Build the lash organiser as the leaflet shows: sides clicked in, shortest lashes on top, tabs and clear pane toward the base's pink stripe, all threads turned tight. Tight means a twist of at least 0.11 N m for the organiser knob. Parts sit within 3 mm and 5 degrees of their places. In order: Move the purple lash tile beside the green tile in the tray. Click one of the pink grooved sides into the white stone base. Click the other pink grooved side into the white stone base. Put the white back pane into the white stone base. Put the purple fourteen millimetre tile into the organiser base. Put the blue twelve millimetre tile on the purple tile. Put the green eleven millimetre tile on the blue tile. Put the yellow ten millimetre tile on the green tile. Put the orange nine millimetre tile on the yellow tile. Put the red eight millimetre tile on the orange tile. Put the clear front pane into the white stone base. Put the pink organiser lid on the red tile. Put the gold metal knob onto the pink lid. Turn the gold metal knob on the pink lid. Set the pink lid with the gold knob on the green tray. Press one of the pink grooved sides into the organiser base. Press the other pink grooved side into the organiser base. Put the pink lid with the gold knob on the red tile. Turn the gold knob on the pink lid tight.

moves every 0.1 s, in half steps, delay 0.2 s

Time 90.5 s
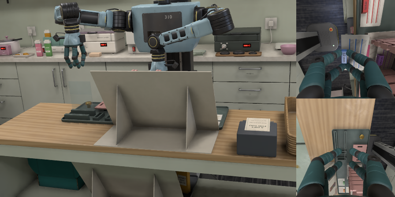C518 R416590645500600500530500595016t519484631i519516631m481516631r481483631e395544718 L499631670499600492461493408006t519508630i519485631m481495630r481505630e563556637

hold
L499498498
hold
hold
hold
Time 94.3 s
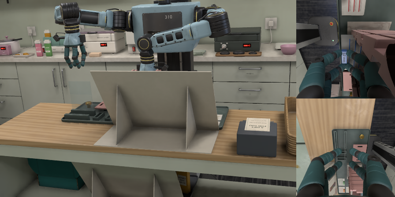C518 R416590645500600500530500595016t519484631i519516631m481516631r481483631e395544718 L489628655498600504468503405006t519508630i519486630m481495630r481505630e564558637

Lt500494498i500511496m500509496r500491496
Lt500501500i500499500m500499500r500501500
Lt500503500i500497500m500497500r500503500
Lt500505500i500495500m500495500r500505500
Lt500513500i500488500m500486500r500513500
Lm500486501r500513501
Li500495500r500511501
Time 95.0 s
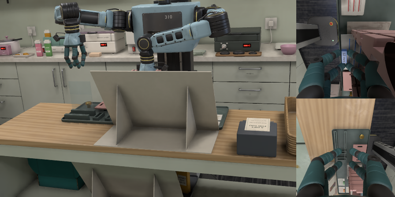C518 R416590645500600500530500595016t519484631i519516631m481516631r481483631e395544718 L489628655498600504468503405019t519514631i519479631m481489630r481511630e564558637

Li500502500m500494500
Lm500497500r500503500
L504498502i500504500r500502500
L503488505496500498500i500502500
L507476513492500496500
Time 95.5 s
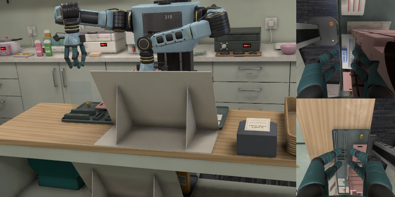C518 R416590645500600500530500595016t519484631i519516631m481516631r481483631e395544718 L489628655498600504468503405031t519523631i519476631m481478631r481522631e564558637

L513476528492500496500e490472503
L521484544e498480501
L530496552
L532504551
L524518537
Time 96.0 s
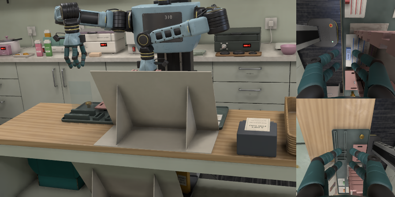C518 R416590645500600500530500595016t519484631i519516631m481516631r481483631e395544718 L491625660500600499468499405029t519523631i519477631m481478631r481522631e563554637

L512528521
L500524497
L493514476
L489504461
L489500457t500500501
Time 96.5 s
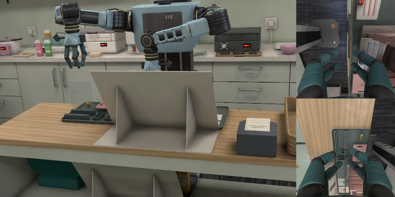C518 R416590645500600500530500595016t519484631i519516631m481516631r481483631e395544718 L494629664500600500468500405029t519523630i519477631m481478631r481522631e563556637

L490498458
L493498466
L495498479
hold
hold
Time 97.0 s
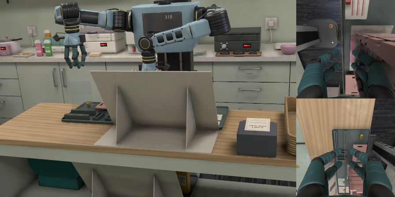C518 R416590645500600500530500595016t519484631i519516631m481516631r481483631e395544718 L492629656500600500468500405029t519523631i519477631m481478631r481522631e564557637

hold
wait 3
L512496521t500497499i500503499m500504499r500497499
L527494537t500490497i500514496m500514496r500486496
L554490548500498500500t500496499i500505499m500505499r500495499
L580488544t500490497i500515495m500515495r500485495
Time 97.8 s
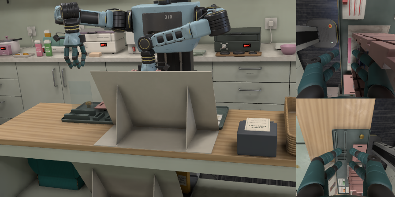C518 R416590645500600500530500595016t519484631i519516631m481516631r481483631e395544718 L493629658500600500468500405023t519520630i519481630m481481630r481519630e564556637

L608488531t500503501i500496502m500495502r500504502
L621490512502498499500
L615494472r500508503e626486521
L593498434500496497500t500502501
L558504399
